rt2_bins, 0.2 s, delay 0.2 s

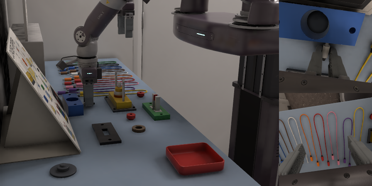R 234 -413 1059, 0 0 -100, 0 100 0, 94. L 442 -161 868, 0 1 -100, -6 -100 -1, 18. Base. Camera 671 1015 1264, -32 -90 -29, -94 33 1

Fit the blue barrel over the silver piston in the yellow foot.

0 128 128 128 128 128 128 0 129 128 145 128 128 128 179 128 128 128
